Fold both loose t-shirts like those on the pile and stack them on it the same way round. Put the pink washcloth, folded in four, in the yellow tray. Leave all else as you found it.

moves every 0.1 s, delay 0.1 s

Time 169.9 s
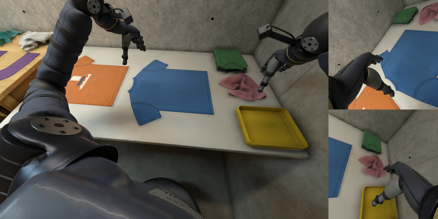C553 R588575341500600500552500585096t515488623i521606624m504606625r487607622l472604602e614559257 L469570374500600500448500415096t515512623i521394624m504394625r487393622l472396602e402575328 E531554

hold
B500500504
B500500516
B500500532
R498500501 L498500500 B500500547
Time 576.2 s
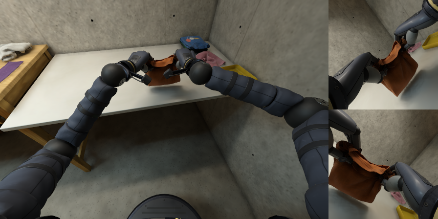C548 R514577391487577563485436575000t524558616i520582629m504547625r488569622l473570609e597567306 L484577385526577559468564430000t523447617i520420629m505449627r487431622l473415610e412601297 E500549

hold
hold
hold
hold
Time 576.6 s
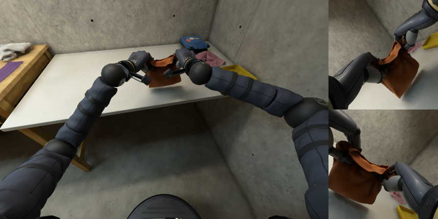C548 R514577391487576563485435575000t524558616i520582629m504547625r488569622l473570609e597567306 L484577385527576559468564431000t523447617i520420629m505449627r487431622l473415610e412601297 E500549

hold
hold
hold
hold
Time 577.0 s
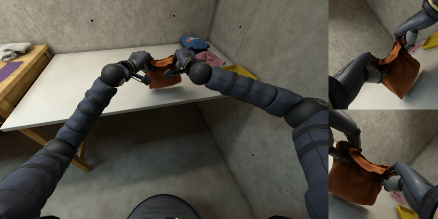C548 R514577391487576563485435575000t524558616i520582629m504547625r488569622l473570609e597567306 L484577385527576559468564431000t523447617i520420629m505449627r487431622l473415610e412601297 E500549

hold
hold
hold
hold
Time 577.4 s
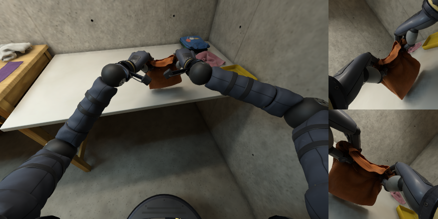C548 R514577391487576563485435575000t524558616i520582629m504547625r488569622l473570609e597567306 L484577385527576559468564431000t523447617i520420629m505449627r487431622l473415610e412601297 E500549

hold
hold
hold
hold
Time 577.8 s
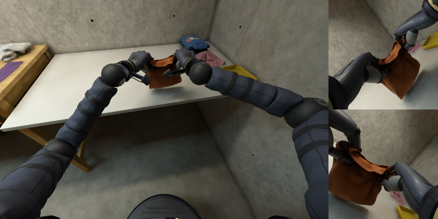C548 R514577391487576563485435575000t524558616i520582629m504547625r488569622l473570609e597567306 L484577385527576559468564431000t523447617i520420629m505449627r487431622l473415610e412601297 E500549

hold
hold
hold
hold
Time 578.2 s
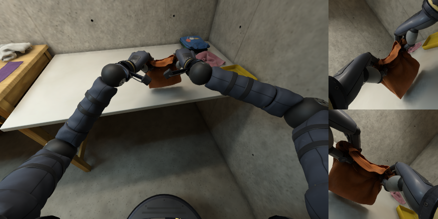C548 R514577391487576563485435575000t524558616i520582629m504547625r488569622l473570609e597567306 L484577385527576559468564431000t523447617i520420629m505449627r487431622l473415610e412601297 E500549

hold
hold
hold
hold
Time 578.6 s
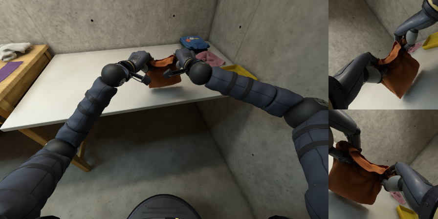C548 R514577391487576563485435575000t524558616i520582629m504547625r488569622l473570609e597567306 L484577385527576559468564431000t523447617i520420629m505449627r487431622l473415610e412601297 E500549

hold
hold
R501497500e500495500 L500497500e499496500
R501492500e500490500 L500492500e499491500
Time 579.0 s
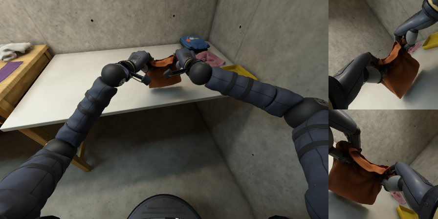C548 R514578391487576563485436575000t524558616i520582629m504547625r488569622l473570609e597566306 L484578385527576559468564431000t523447617i520420629m505449627r487431622l473415610e412601297 E500549

R500486499e500486500 L500486500e499486500
R500481499e500482500 L500481499e500481500
R500476500e500478500 L500477499e500477501
R500472500e499475501 L500472500e500475502
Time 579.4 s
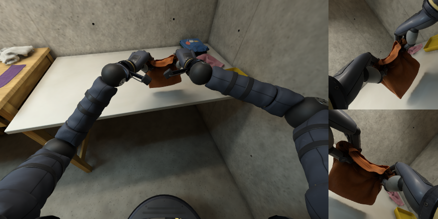C548 R514577391487576563485435575000t524558616i520582629m504547625r488569622l473570609e597566306 L484577385527576559468564431000t523447617i520420629m505449627r487431622l473415610e412601297 E500549

R500473500e499476501 L500474500e500476502
R500477500e500478500 L499477500e500478501
R500480500e500479500 L500480499e500480500
R500479500e500479500 L500479500e500480500
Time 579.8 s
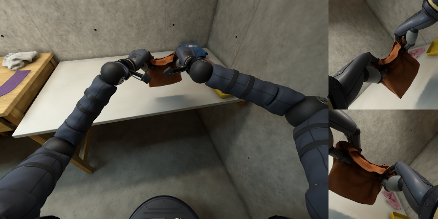C548 R514576391487576563485435575000t524558616i520582629m504547625r488569622l473570609e597565306 L484576385527576559468564431000t523447617i520420629m505449627r487431622l473415610e412600297 E500549

R500480499e500480500 L500480500e500480500
R500480499e500481500 L500480500e500480500
R500481500e500481500 L500481499e500481499
R500480500e500480500 L500480499e500480499
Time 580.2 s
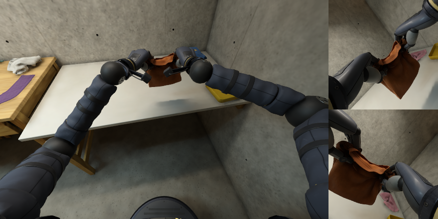C548 R514576391487576563485435575000t524558616i520582629m504547625r488569622l473570609e597565306 L484576385527576559468564431000t523447617i520420629m505449627r487431622l473415610e412600298 E500549

R500479500e500479500 L500479500e500479500
R500479499e500480500 L500479500e500479500
R500479499e500480500 L500480500e500480500
R500479500e500480500 L500480499e500480500
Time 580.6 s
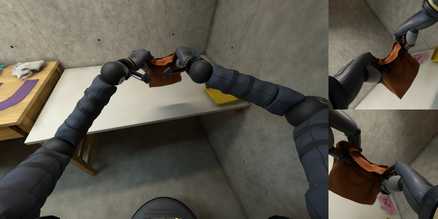C548 R514576391487576563485435575000t524558616i520582629m504547625r488569622l473570609e597566306 L484576385527576559468564431000t523447617i520420629m505449627r487431622l473415610e412600298 E500549

R501479500e500479500 L499479499e500480500
R500480500e500480500 L499479500e500480500
R500481500e500481500 L500482500e500481499
R500485500e500483500 L500486500e500483498
